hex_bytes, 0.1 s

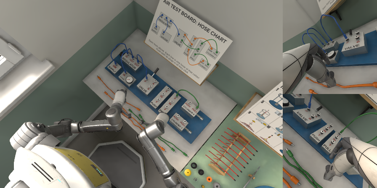R 19 1230 213, -11 99 -11, 54 15 83, 11, tips 16 31 122, 18 70 123, 7 47 80, -11 43 71. L -196 1241 390, 5 94 33, -13 33 -94, 13, tips 16 -30 122, 18 -72 123, 7 -47 80, -11 -44 71. Base. Camera 2036, -7 95 31, 100 7 0

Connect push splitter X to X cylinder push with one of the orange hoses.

77A77483B7E977E83EE418008008008008008008008008008008008007E686E7F77CE7928B4E00800800800800800800800800800800800800800800800
